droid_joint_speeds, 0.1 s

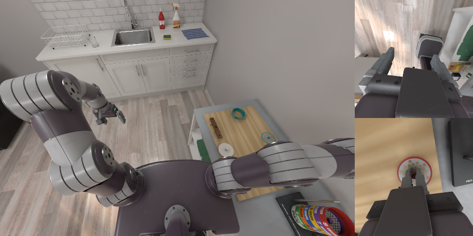R joints 88 33 46 83 0 6 0, 72 -602 27, 1 -21 -98, -100 -3 0, 14. L joints 23 8 28 100 0 44 -23, 389 330 232, 0 0 -100, 0 -100 0, 94. Torso joints 759. Base. Camera 11 -6 802, 55 -3 -83, -6 -100 0

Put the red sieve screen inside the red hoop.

[0.01, -0.25, -0.04, 0.18, 0.01, 0.11, -0.02, 1.00, 0.01, 0.00, 0.00, 0.00, 0.00, 0.00, -0.01, 0.00, 0.001, 0.000, 0.000, 0.00]
